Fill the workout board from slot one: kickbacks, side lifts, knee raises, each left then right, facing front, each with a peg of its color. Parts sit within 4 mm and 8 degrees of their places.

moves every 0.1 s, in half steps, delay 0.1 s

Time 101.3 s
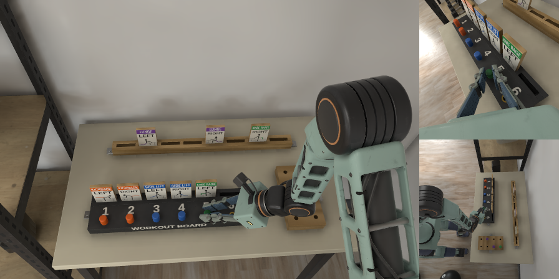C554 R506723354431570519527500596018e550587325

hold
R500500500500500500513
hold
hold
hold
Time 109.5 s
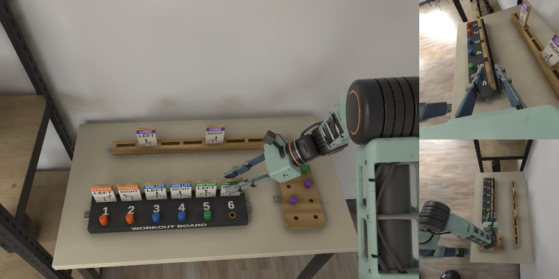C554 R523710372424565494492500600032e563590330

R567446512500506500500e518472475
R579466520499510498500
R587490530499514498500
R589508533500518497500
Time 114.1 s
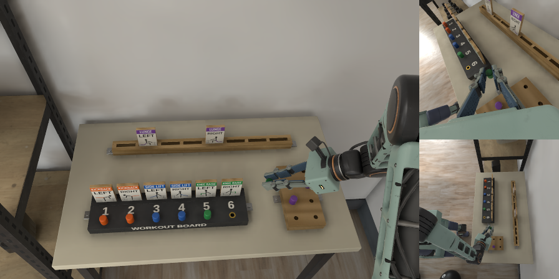C554 R543710368430569519527501596018e568582322

R416522442
R431526454
R448528465500500500500
R473518480
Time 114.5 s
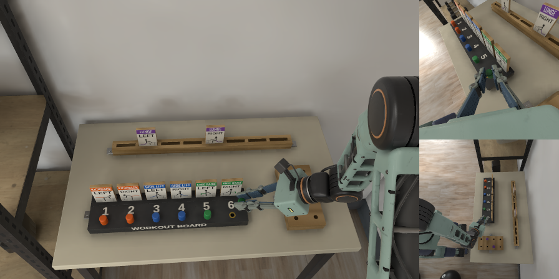C554 R526716357430569519527501596018e562583323

R492506494
hold
hold
hold
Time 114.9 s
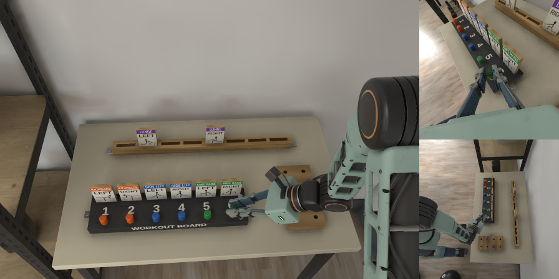C554 R523717355430569519527501596018e562583323

R500502500
R500508500
R500516500
R500520500e490518519
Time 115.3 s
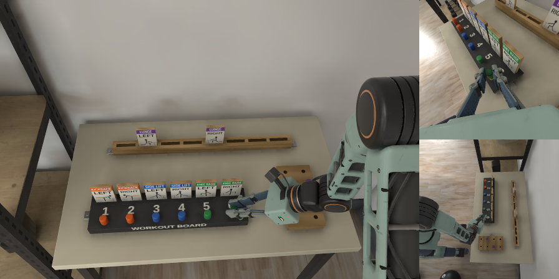C554 R523719355430569519527501596018e561585325

R499522498e470524520
R499520498e453524515
R500512500e464516507
hold
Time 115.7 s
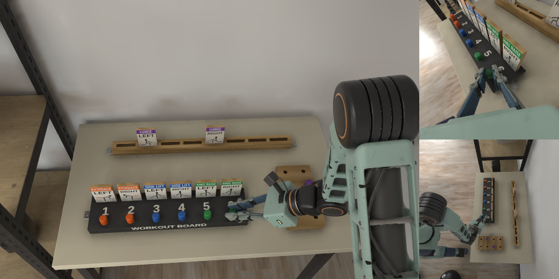C554 R523723355430569519527501596018e554589328

hold
hold
R498500501500500500514
hold
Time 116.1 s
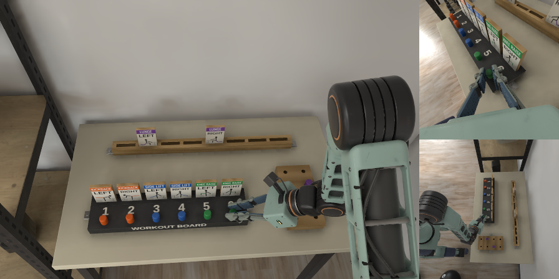C554 R523723355430569519527501596018e554589328

R500500500
hold
R502496499
R506474498
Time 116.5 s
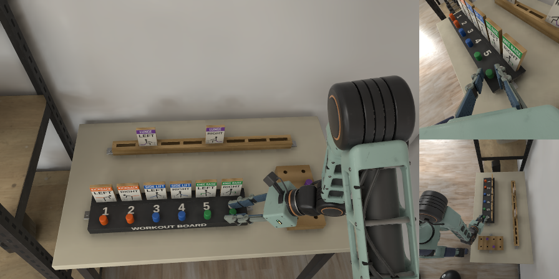C554 R523723355430569519527501596032e554589328

R515448496
R525432492
R531426493
R534426490
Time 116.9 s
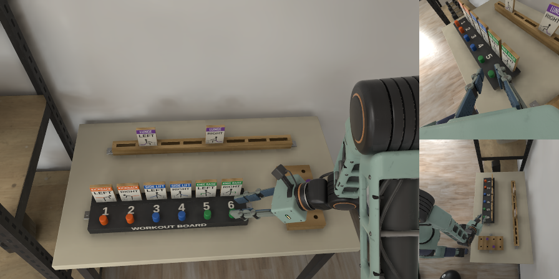C554 R528709354431569520528500596032e558577316

R534434490500498500538
R531444493
R525458495500500500500
R513478497
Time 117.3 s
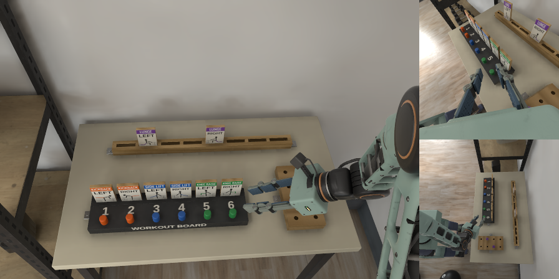C554 R535696352431569520527500596051e563569304

hold
R500500500
hold
hold
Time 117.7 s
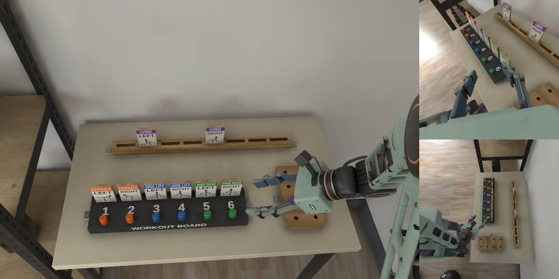C554 R535695352431569520527500596070e563569303

hold
hold
hold
hold
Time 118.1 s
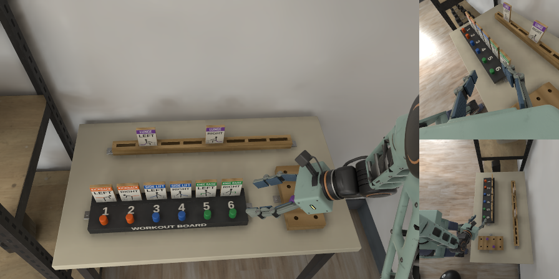C554 R535695352431569520527500596070e563569303

hold
hold
hold
hold
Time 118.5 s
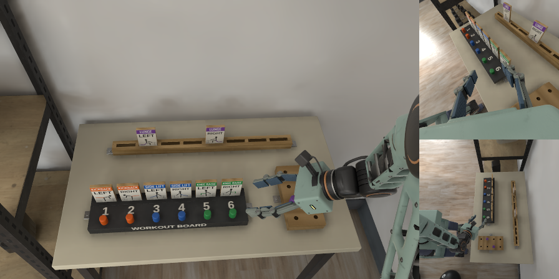C554 R535696352431569520527500596070e563569303

done
